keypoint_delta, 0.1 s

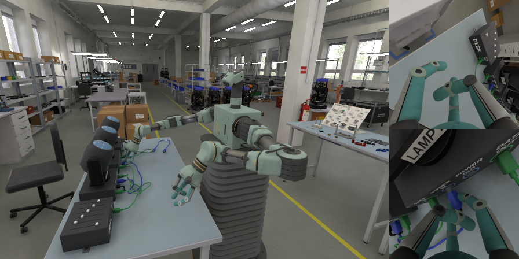R -470 609 1243, -47 86 -20, 62 49 62, 27, tips 0 29 102, 14 9 152, -19 2 151. L -79 485 672, -62 76 -18, -73 -65 -22, 36, tips 0 -28 102, 22 -12 147, -21 -13 147. Base. Camera 1505, 0 29 96, 100 -1 0

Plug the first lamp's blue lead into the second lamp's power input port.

R493498498509507509490493490t500500499i483494492m520500493 L500500500496497499503503501t500499500i500500500m500499500 B500500500
